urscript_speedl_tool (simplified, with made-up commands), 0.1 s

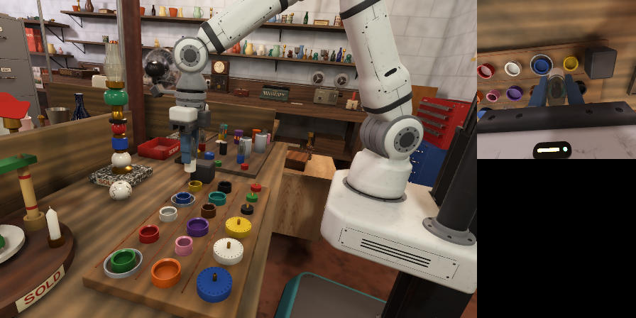R -100 209 561, 1 100 0, 25 0 97, 28. Camera 340, 3 35 94, 100 -9 0

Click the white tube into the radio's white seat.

speedl(in_tool([0.003, -0.224, 0.067, 0.00, 0.00, 0.00]), a=5)
rq_move(253)
